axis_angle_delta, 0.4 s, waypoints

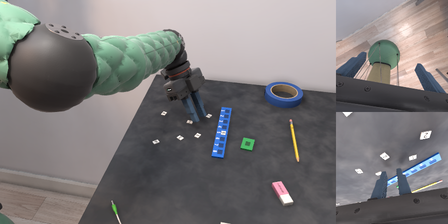R 783 -496 797, 13 -48 -87, 98 20 4, 22. L 443 -35 1064, 0 0 -100, 0 -100 0, 110. Camera 254 -1096 1390, 47 66 -59, 81 -59 -2

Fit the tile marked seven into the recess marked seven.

right position: -1.1 2.4 -0.6; rotation: 0.02 -0.05 1.00 21.7
left position: 0.0 0.0 0.0
